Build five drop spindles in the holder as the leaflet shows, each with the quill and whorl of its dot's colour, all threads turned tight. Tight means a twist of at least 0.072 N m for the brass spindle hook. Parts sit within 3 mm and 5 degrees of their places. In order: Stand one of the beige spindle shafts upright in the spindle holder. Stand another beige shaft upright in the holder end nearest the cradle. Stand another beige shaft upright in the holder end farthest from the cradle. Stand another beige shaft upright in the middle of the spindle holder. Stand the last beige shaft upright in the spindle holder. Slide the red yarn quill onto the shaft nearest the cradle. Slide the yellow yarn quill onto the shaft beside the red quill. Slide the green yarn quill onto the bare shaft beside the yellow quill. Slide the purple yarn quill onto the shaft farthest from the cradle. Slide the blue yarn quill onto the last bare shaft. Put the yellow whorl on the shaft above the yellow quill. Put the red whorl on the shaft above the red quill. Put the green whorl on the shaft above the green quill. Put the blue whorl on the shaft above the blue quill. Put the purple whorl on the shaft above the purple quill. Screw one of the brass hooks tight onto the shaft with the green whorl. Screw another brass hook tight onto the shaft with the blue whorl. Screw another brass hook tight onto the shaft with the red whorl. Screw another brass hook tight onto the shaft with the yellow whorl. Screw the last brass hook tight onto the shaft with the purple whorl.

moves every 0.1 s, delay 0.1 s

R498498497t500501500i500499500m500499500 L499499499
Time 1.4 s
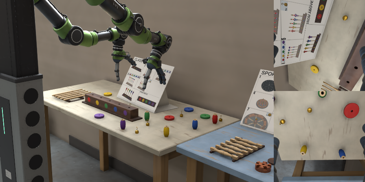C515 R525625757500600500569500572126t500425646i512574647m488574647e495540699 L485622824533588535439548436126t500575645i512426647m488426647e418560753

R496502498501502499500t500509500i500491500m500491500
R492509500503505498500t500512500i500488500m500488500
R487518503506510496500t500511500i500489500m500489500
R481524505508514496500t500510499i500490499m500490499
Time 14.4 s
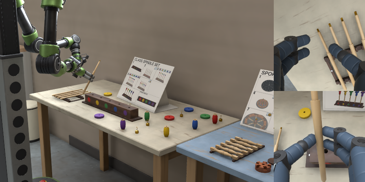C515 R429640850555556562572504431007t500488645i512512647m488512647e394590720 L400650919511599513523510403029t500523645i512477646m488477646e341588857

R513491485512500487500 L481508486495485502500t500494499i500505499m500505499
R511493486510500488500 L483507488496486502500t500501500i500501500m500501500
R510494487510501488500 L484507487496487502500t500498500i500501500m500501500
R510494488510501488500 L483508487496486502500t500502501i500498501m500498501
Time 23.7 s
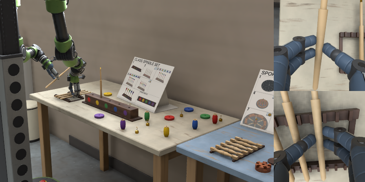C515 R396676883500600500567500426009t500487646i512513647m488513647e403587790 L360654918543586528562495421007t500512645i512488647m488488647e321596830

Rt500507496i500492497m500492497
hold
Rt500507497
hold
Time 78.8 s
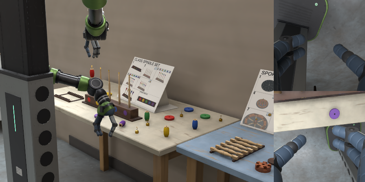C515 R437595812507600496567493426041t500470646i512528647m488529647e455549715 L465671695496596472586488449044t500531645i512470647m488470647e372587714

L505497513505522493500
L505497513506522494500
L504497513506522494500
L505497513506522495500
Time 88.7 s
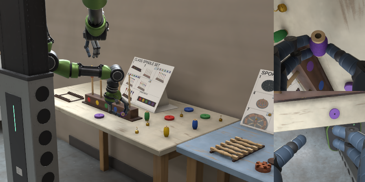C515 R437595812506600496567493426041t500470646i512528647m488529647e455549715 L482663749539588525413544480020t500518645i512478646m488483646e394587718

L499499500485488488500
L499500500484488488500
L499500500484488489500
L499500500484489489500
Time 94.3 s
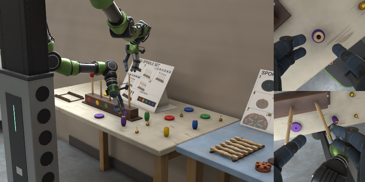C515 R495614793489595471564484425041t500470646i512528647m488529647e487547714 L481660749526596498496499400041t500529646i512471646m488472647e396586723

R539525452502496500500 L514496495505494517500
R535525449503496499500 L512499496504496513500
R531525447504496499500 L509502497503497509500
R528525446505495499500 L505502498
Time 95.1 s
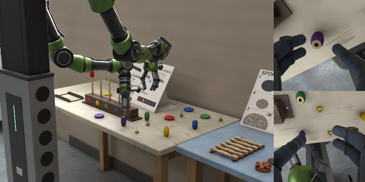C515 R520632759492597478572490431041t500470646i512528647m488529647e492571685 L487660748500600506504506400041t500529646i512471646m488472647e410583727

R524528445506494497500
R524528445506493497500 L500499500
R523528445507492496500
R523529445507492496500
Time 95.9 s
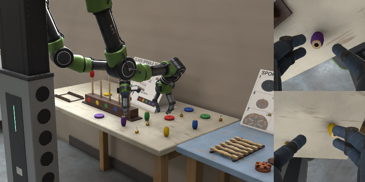C515 R538652722502600494581495442041t500470646i512528647m488529647e486583659 L487660748500600506504506400041t500529646i512471646m488472647e410583727

R506519483501497498500
R503511492
hold
hold
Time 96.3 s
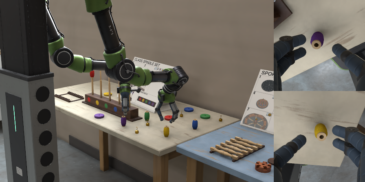C515 R541660714504600497584495446041t500470646i512528647m488529647e486583656 L487660748500600506504506400041t500529646i512471646m488472647e410583727

hold
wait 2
R498499501 L498500500
R498500502
hold
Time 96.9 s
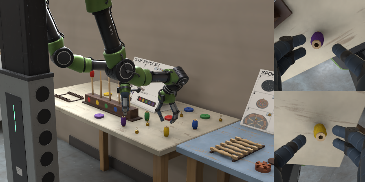C515 R541660714505600497584494446041t500470646i512528647m488529647e486583656 L487660748500600506504506400041t500529646i512471646m488472647e410583727

hold
hold
R496508494501500500500 L495510501499500501500
R494518489 L491520503
R494528488 L491529503
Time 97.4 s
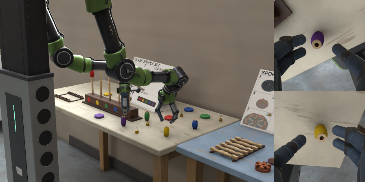C515 R541661715505600497584494446041t500470646i512528647m488529647e486583656 L487661748500600506504506400041t500529646i512471646m488472647e410583727

R496530492t500504500i500496500m500496500 L493530502t500495500i500503500m500504500
R497526496t500512500i500488500m500488500 L496525501t500487500i500511500m500512500
R498519498t500512500i500488500m500488500 L498518501m500512500
R499510500t500502500i500499500m500499500 L499510500t500494499i500511500m500507500
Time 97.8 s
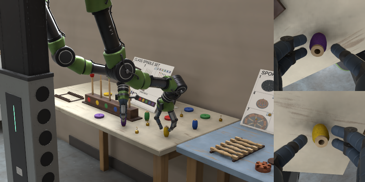C515 R539671711504600497584495446034t500474646i512525647m488525647e486583656 L484671749499600505504505400033t500525646i512474646m488475647e412582729

Rt500507498i500495499m500495499 Lt500496500i500504500m500505500
Rt500512495i500491497m500491497 Lt500495498i500501499m500502499
Rt500516494i500487496m500487496 Lt500489496i500504498m500506498
Rm500488496 Lt500485494i500509497m500510496
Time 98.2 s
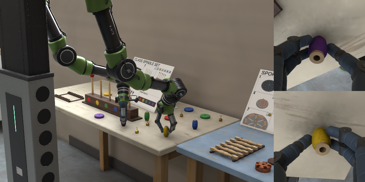C515 R539673711504600497584495446019t500482645i512518646m488519646e487583656 L485673749499600505504505400020t500518646i512481647m488482647e413581729

R499497500i500489496 L499497500t500485494i500511496m500512495
R499486500 L499487500
R496472501 L498474502t500487495
R486459504 L493460508502497498500m500512496
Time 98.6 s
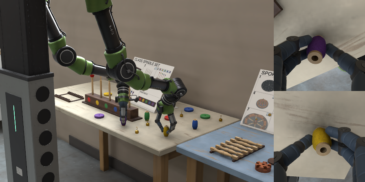C515 R539672712504600497584495446018t500483644i512517646m488518646e486583656 L484672749499600505504505400017t500516645i512481646m488482646e412582729

R473451509 L487452516504494497500
R459452514500499500500 L480450526507491495500
R451455518 L475452534508489494500
R446460520500498500500 L472456539509488493500
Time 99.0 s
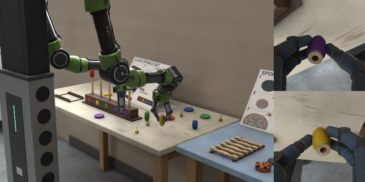C515 R532657714505600498584495446018t500483644i512517646m488518646e478586652 L481658754502600509509509401017t500516645i512481646m488482646e403585726

R445462521 L471458541509487493500
R444465521500498501500 L470460542510486492500
R444466521 L470461542510486491500
R443467521500499501500 L470462543509486491500
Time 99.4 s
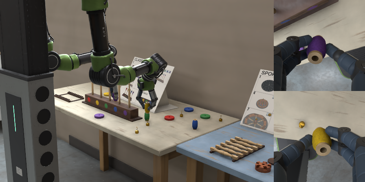C515 R513644721505600498585494448018t500483644i512517646m488518646e470587647 L472643768509598520525518405017t500516645i512481646m488482646e393587722

R442467521500499501500 L470462543509487490500
R442467521500498500500 L470463543509487490500
R443468521 L469463543509487489500
R443468521 L470463543509487489500
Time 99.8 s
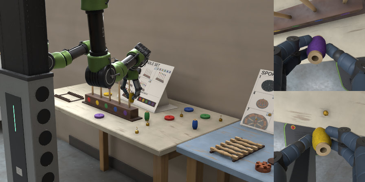C515 R493632729505600497586494449018t500483644i512517646m488518646e466587645 L461629783516593532543523413017t500516645i512481646m488482646e386588719

R443468522501499501500 L470463543509487488500
R443467522501498501500 L470464542508487488500
R443467521 L471464541508488488500
R443467521500498501500 L474468537507490489500
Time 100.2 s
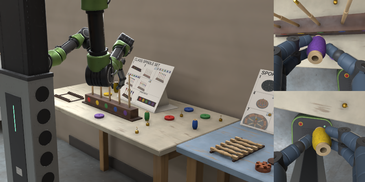C515 R474621736505600498587494450018t500483644i512517646m488518646e465587648 L451617798523587544559524423017t500516645i512481646m488482646e384588717

R445469520 L478472531506491491500
R450472518 L483480522504494493500
R458476515500499501500 L489486515503495495500
R469482510 L494492507
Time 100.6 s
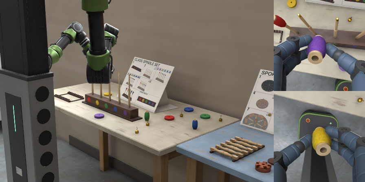C515 R454610744505600498588494452018t500483644i512517646m488518646e464586656 L443606811527580553570521432017t500516645i512481646m488482646e384588718

R480488506 L498496502
R490493502
R496497500
hold
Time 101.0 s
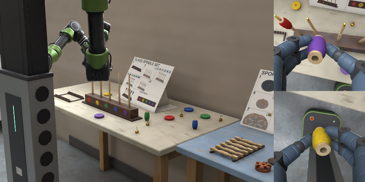C515 R445605747505600497588495453018t500483644i512517646m488518646e462585661 L441605813528579555572521434017t500516645i512481646m488482646e384588718

hold
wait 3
R501500498 L501499498
hold
R501500498
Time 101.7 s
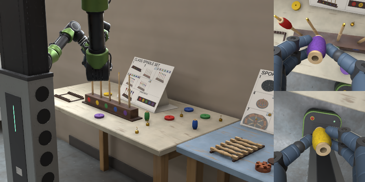C515 R445605747504600497588495453018t500483644i512517646m488518646e462585661 L441605813528579555572521434017t500516645i512481646m488482646e384588718

L500499498
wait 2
B502502500
Rt500512496i500489496m500488495 B507507500
B515515500
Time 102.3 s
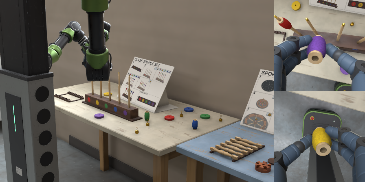C515 R446605747504600498588495453018t500483644i512517646m488518646e462585662 L442605813528579555572521434017t500516645i512481646m488482646e384588719

B523523500
R500501504 B531531500
B537537500
B542542500
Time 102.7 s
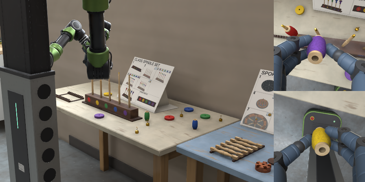C515 R445605758504600498588495453018t500483645i512517646m488517646e462585674 L441604824528579555572521434017t500516645i512481646m488482646e383588731

B545546501
B547548501
B548549500
Lt500488496i500512496 B548548500
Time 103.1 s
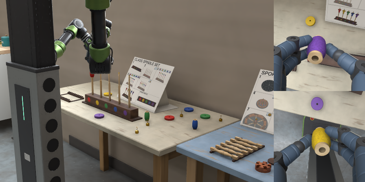C515 R444606786504600498588495453018t500483645i512517646m488517646e461585700 L440605852528579555572521434017t500516645i512481646m488482646e382588757

B546547500
B543543500
B538539500
B532533501
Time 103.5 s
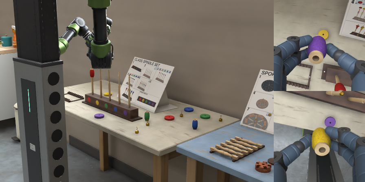C515 R443606814504600497588495453018t500483645i512517646m488517646e459585728 L438605880528579555572521434017t500517645i512481646m488483646e381588785

B526526500
B518518500
B510510500
hold
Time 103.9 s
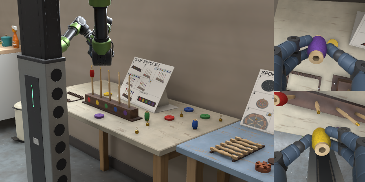C515 R442606830505600497588495453018t500483645i512517646m488517646e459585744 L438605896528579555572520434017t500517645i512481646m488483646e380588801

hold
hold
hold
hold
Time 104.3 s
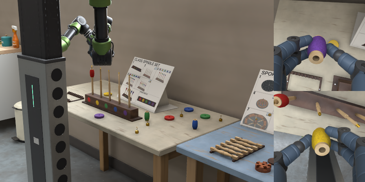C515 R442605830504600498588495453018t500483645i512517646m488517646e459585745 L438604896528579555572521434017t500517645i512481646m488483646e380588802

R500501507
R501500510
R501499508500499499500
hold
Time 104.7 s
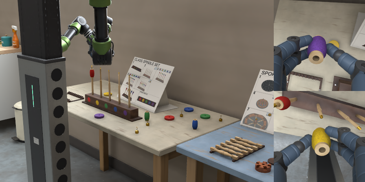C515 R442606832504600497588495453018t500483645i512517646m488517646e459585747 L438605897528579555572521434017t500517645i512481646m488483646e380588802

hold
R500500498500500500500
L500499498
R501501500
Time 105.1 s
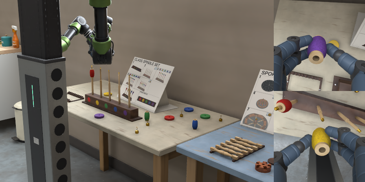C515 R442606833505600497588494454018t500483645i512517646m488517646e458584748 L438605896528579555572521434017t500517645i512481646m488483646e380588802

R507506503501500500500m500489496
R513512506
R512515504
R507514502501500500500
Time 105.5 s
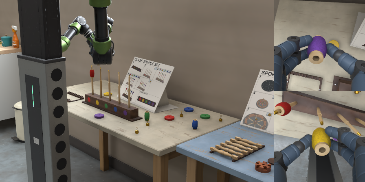C515 R444608835505600498588494453018t500483645i512517646m488517646e459584748 L437605896528579555572521434017t500517645i512481646m488483646e380588802

R502514499
R500516499
R499523498
R500530498
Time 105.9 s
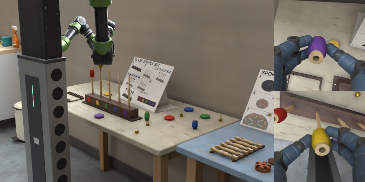C515 R446613836505600498588495453018t500483645i512517646m488517646e459585747 L438605896528579555572521434017t500517645i512481646m488483646e380588802

R500536499
R500537499
R500531498
R500522498
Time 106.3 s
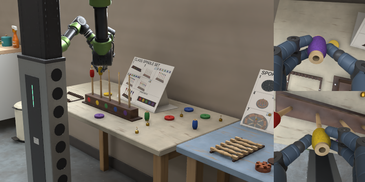C515 R446625836505600498588495453018t500483645i512517646m488517646e459585744 L438605896528579555572521434017t500517645i512481646m488483646e380588802

R500512499
R500505499
hold
hold
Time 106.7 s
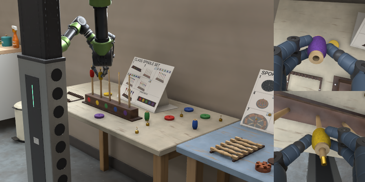C515 R446631836505600498588495453018t500483645i512517646m488517646e459586743 L438605896528579555572521434017t500517645i512481646m488483646e380588802

Rt500506498i500495499m500495499
Rt500499500i500499500m500499500
Rt500498500i500501500m500501500
Rt500497500i500503500m500503500
Rt500497500i500504500m500504500
Rt500493500i500508500m500508500
Rm500506500
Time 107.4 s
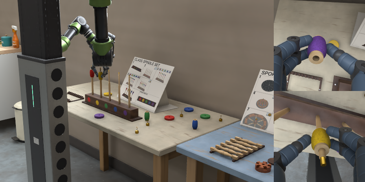C515 R446631836505600498588495453024t500479645i512520646m488520646e459586743 L438605896528579555572521434017t500517645i512481646m488483646e380588802

hold
Rt500498500i500503500
Rm500501500
R500492499
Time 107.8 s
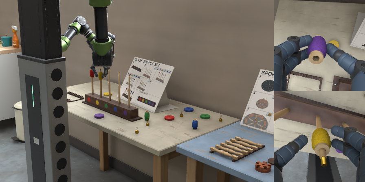C515 R446631836505600498588495453036t500473645i512526646m488526646e459586742 L438605896528579555572521434017t500517645i512481646m488483646e380588802

R500480499
R500465499
R500453499
R507452495500502500500t500498500i500502500m500502500
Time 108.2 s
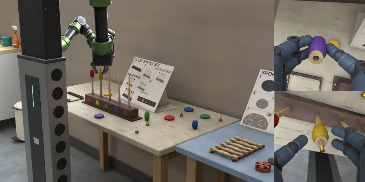C515 R446623836505600499588495453037t500473645i512527646m488526646e459586743 L438605896528579555572521434017t500517645i512481646m488483646e380588802

R521459487500504500500
R537474479499507500500
R549490472499509500500
R555503468499511500500
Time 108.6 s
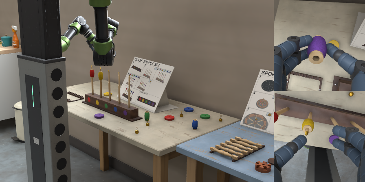C515 R454610832505600498586495449041t500471645i512529646m488528646e461585744 L437605896528579555572521434017t500517645i512481646m488483646e380588802

R557512466499512500500
R555517464499512500500
R552520463499511500500
R549523462500511500500
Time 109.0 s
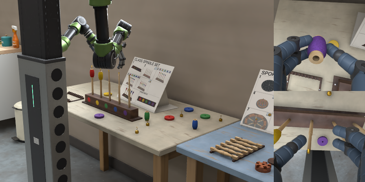C515 R474614820504600497578495437041t500471645i512529646m488528646e462587734 L438605896528579555572521434017t500517645i512481646m488483646e380588802

R547527460500511499500
R545530459500511499500
R542532458499511499500
R539533457499510500500
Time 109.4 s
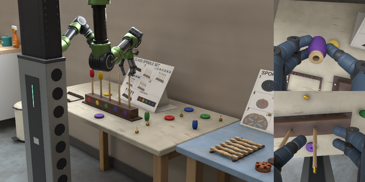C515 R490624807503600496569495427041t500471645i512529646m488528646e460588724 L438605896528579555572521434017t500517645i512481646m488483646e380588802

R537535457500510500500
R536537457500510499500
R535539457500510499500
R534540458499510499500
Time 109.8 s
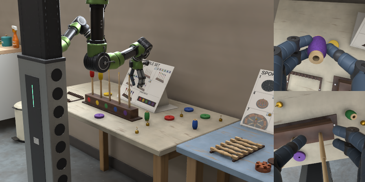C515 R504636792502600496559496420041t500471645i512529646m488528646e455587718 L438605896528579555572521434017t500517645i512481646m488483646e380588802

R533541458499510499500
R529541462500509499500
R525539467500508499500
R518534475500506499500
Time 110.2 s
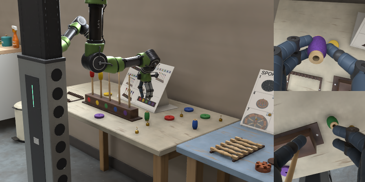C515 R515651779501600496550496413041t500471645i512529646m488528646e452587718 L438605896528579555572521434017t500517645i512481646m488483646e380588802

R511526484
R505518492
hold
hold
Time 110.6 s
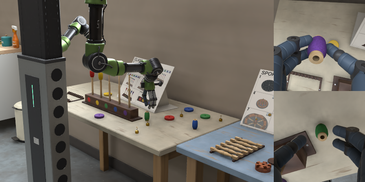C515 R519660773502600495546495411041t500471645i512529646m488528646e452587719 L438605896528579555572521434017t500517645i512481646m488483646e380588802

R499500499
hold
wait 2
R495507496500504499500
R491516493500508499500
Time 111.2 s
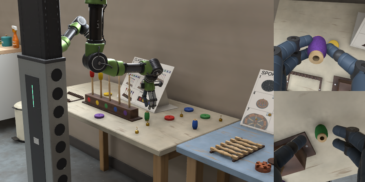C515 R519660773502600495546495411041t500471645i512529646m488528646e452587719 L438605896528579555572521434017t500517645i512481646m488483646e380588802

R490527492500508499500
R493531493500506499500t500503500i500496500m500497500
R496528496t500511500i500489500m500489500
R498521498i500489500
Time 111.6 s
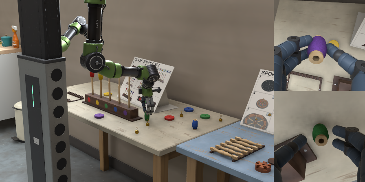C515 R516669771502600495538494408038t500472645i512527646m488527646e449587718 L438605896528579555572521434017t500517645i512481646m488483646e380588802

R499511499500501500500i500493500m500493500
Rt500503499i500497499
Rt500508497i500494498m500494498
Rt500513495i500490497m500490497
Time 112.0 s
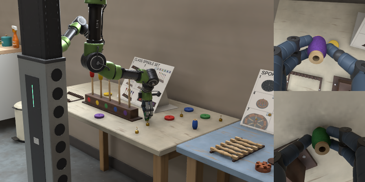C515 R516673771502600495537494407021t500481645i512519646m488519646e450587718 L438605896528579555572521434017t500517645i512481646m488483646e380588802

Ri500489496m500489496
R499497500t500512496
R499487500
R499473502
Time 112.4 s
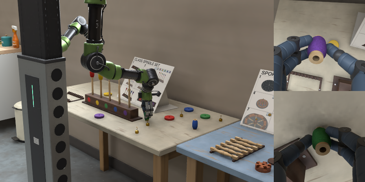C515 R516673771502600495537494407018t500483644i512518646m488518646e450587718 L438605896528579555572521434017t500517645i512481646m488483646e380588802

R495458508i500490497
R491448517
R487445527500501501500
R484446534
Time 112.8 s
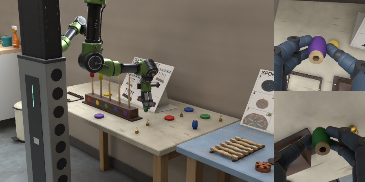C515 R514659774503600495537494407018t500483644i512518646m488518646e447587716 L438605896528579555572521434017t500517645i512481646m488483646e380588802

R481448539
R480449540501501501500
R478451540
R476451540501502501500
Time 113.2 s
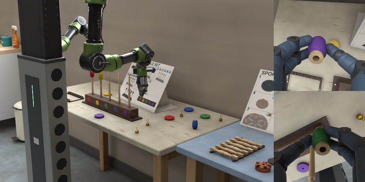C515 R508641788502600495536494407018t500483644i512518646m488518646e450587715 L438605896528579555572521434017t500517645i512481646m488483646e380588802

R472452539500501501500
R468453537500501501500
R464455534
R459457530
